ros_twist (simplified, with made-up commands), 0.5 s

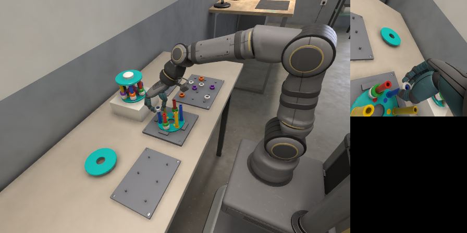R 477 28 98, 0 0 -100, 85 52 0, 17, tips 13 23 104, 18 51 105, 3 55 105. Base. Camera 163 454 545, 36 -63 -68, -90 -44 -7

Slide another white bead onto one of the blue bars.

twist: {linear: {x: 0.000, y: -0.001, z: -0.095}, angular: {x: 0.00, y: 0.00, z: 0.00}}
gripper: {position: 0.002}
thumb: {thumb_x: 0.000, thumb_y: 0.000, thumb_z: 0.000}
index: {index_x: 0.000, index_y: 0.000, index_z: 0.000}
middle: {middle_x: 0.000, middle_y: 0.000, middle_z: 0.000}
cmd_vel: {linear: {x: 0.000, y: 0.000}, angular: {z: 0.000}}
